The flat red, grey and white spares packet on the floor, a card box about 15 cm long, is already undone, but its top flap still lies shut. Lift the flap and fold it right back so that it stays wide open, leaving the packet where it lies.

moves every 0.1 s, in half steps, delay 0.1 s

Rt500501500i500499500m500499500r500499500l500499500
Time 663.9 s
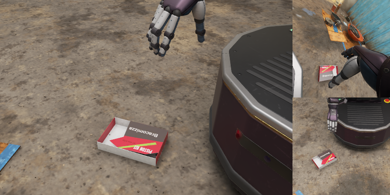C536 R518552361500600500417500444081t513490603i518589604m503590605r489590602l476588586e579515427

Rt502513501i500498500m500487500r500491501l500490505
Rt503516501i500496501m500483501r499483503l498487506
Ri500493502m499486502r498483502l496485506
Ri500492501m500483498r498483500l497484504
Ri500494501m500483497r499483499l499484503
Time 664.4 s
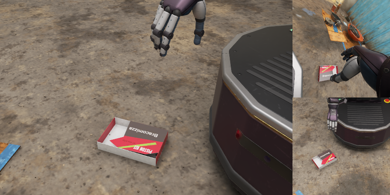C536 R518552361500600500417500444061t515505604i518583606m503574607r488573605l474573592e579515427

Rt500501500i500497500m501484496r501483498l501485501
Ri500495500m501485495r502484496l504485500
Rm501485493r502484495l505486499
Rm500486492r502485494l505487497
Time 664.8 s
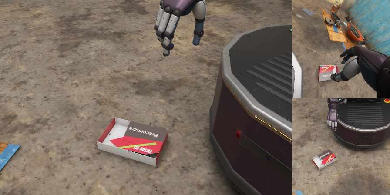C536 R518552361500600500417500444048t515506604i518578606m504556602r488555602l474557594e579515427

Ri500497499m500487491r502486493l505487496
Rm500488490r502487492l505487495
Rm501489490r502488491l505488494
Rm501490489r502489490l504491494
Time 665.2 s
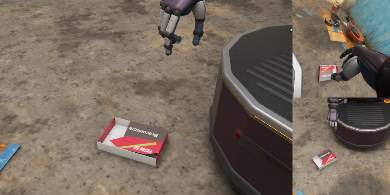C536 R518552361500600500417500444037t515506604i518573605m504539592r491537594l480540590e579515427

R498502500500502500500m500491489r502490489l503494495
R489510504501508496500m500492488r501491489l502496496
R478520509499514492500m500495490r500494490l502497496
R467532515498522488500m500498492r500496492l502498496
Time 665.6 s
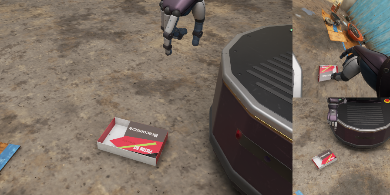C536 R517553362501600500416501446030t515506604i518572605m505526576r493524580l483529583e578516426

R461540518499528484500m500501494r500498494l502499496
R458548522499534482500m500502495r500500494l502499496
R456552521499536482500m500502495r500500495l502499496
R456554521499536482500m500502495r500500495l502499496
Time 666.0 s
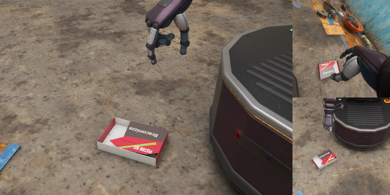C536 R511560365511599498409509461030t515506604i518572605m505526569r493522573l484527578e576519422

R454556521499536480500m500502495r500501495l502499496
R456558521499536480500m500502496r500501495l502499496
R458560522499536482500m500502497r500501495l502500496
R460560520499536482500r500502495l502500496
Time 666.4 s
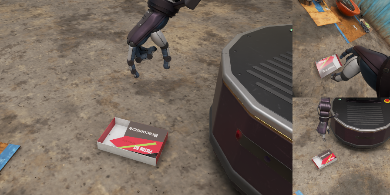C536 R502572370524597491404523486032t515506604i518572605m505529562r493523566l484525572e569525414

R462562520499536482500r500502496l502500496
R465562519499534482500r499502496l502500495
R467564519499534482500r499502496l502500495
R469562515499534482500r499502496l501500495
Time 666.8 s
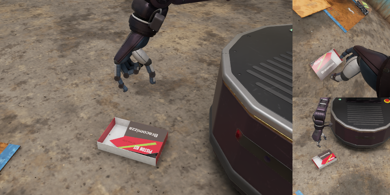C536 R496583373533593484406534505032t515506604i518572605m505530561r493525561l485525568e564528408

R473562514499536482500r500502497l501500495
R478556513499536482500l501501496
R482548511499536482500r500501499l501501496
R489538506501530484500l501501496
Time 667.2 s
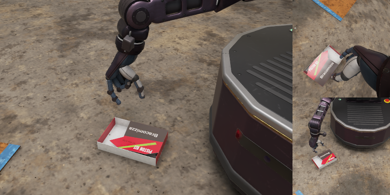C536 R491595375540588474415546526032t515506604i518572605m505530561r493527557l485525562e557530401

R493528505500522488500l501501496
Rl501501496
Rl500501496
Rl500502496
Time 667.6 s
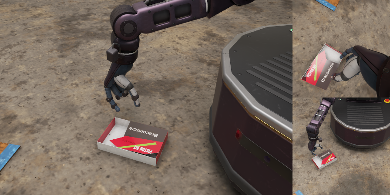C536 R489600376543584467424553538032t515506604i518572605m505530561r493528556l485526558e552531396

R500500500l500502496
hold
Rl501501498
R498508498
R496524497
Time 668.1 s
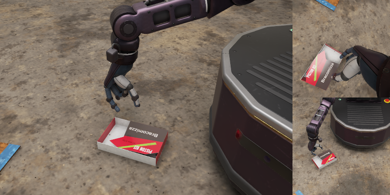C536 R489600376542584467424553538032t515506604i518572605m505530561r493528556l484528553e552531396

R498538498
R502544498
R507544497
R511542496
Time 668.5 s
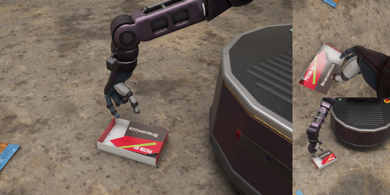C536 R489608376543584467424553538032t515506604i518572605m505530561r493528556l484528553e549531393

R515536496
R517528495
R519518493
R521510493
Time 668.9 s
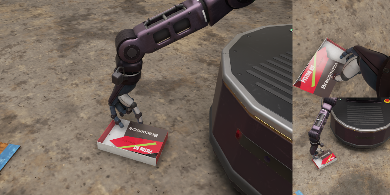C536 R491614375543584467424553538032t515506604i518572605m505530561r493528556l484528553e549531392

R519502493
R513492496
R509478497
R506464499
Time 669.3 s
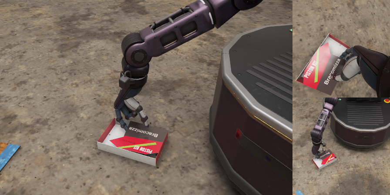C536 R495615374542584467424553538032t515506604i518572605m505530561r493528556l484528553e552532392

R511452498
R517440495
R528430490500500498500e540496531
R541424484501502496500e540492541
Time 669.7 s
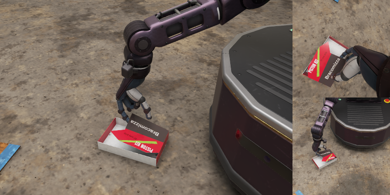C536 R497604373542585467424552538032t515506604i518572605m505530561r493528556l484528553e560532396

R554426476502502490500e528486555
R566432470501504484500e486462601
R576450466499508478500e442440622
R586472467501510470500e421436605
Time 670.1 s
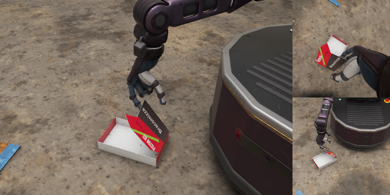C536 R508590368546582467428556540032t515506604i518572605m505530561r493528556l484528553e559526413

R584500471501512466500e433456554
R575524473501514466500e451480515
R556546478501514468500e463496490
R537560484500512472500e463504478
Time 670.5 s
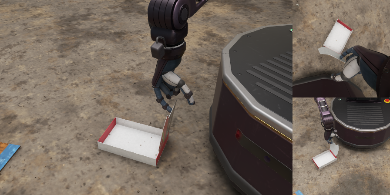C536 R523591362559572464444569546032t515506604i518572605m505530561r493528556l484528553e549521418

R520560491500512476500e464506474
R507554495499510482500e466504474
R500544500500506488500e473504478
R498532500501504494500e480502483
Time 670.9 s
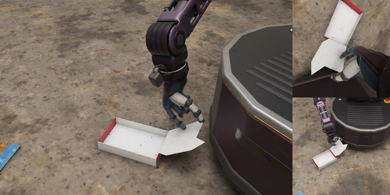C536 R527601360566563459458576549032t515506604i518572605m505530561r493528556l484528553e544521414

R500520500
Ri501506501
R502506498i502507501
Ri501502500
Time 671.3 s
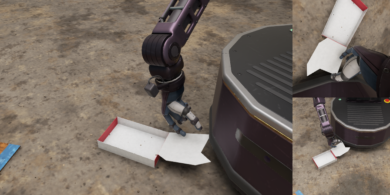C536 R527606360567561458461577550032t515506604i517572605m505530561r493528556l484528553e542522412

Ri500499500
Ri499497500
hold
hold
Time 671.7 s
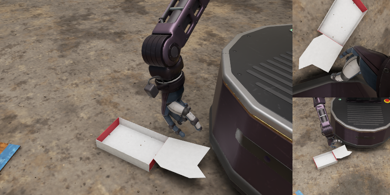C536 R527606360567561458461577550032t515506604i518573606m505530561r493528556l484528553e541522412

hold
hold
R496476501498500498500t497493500i500507500m500513529r498511530l500502520e488488514
R488450502t497483499i500517499m499553545r496548547l496525538e467470529
R475424502r495555543l492558531e443448542
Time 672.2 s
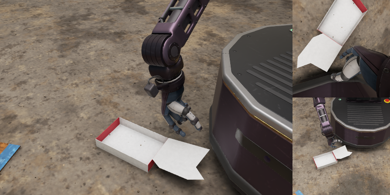C536 R527604360567561458461578550034t515505604i518573606m504530566r493527561l484527556e541521413

R467408503500498500500i500510498m499544517r498554518l493554516e426430543
R461396504m499522500r501523501l497534499e421418540
R457392505r501512498l500513495e422412534
R459400504m500506500l500506497e433416524
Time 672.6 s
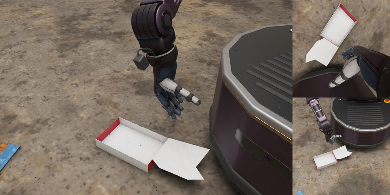C536 R520585361567561458461577550081t512490603i518586605m503585605r489586603l477583588e525505422

R463414504e447426518
R473436502m500501500e462444510
R482458501e477464506
R492478501
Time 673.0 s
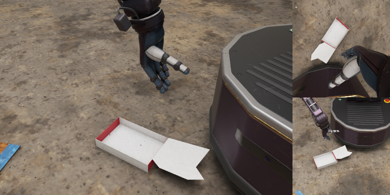C536 R514570362568561458461578550081t512489603i518586605m503589605r489590602l476587586e517494425

hold
hold
hold
hold
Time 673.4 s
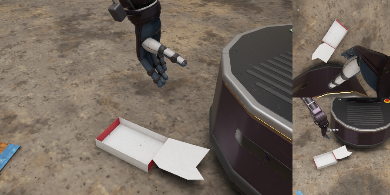C536 R513569362568560458461578549081t512489603i518586605m503589605r489590602l476587586e517493425

hold
hold
hold
hold
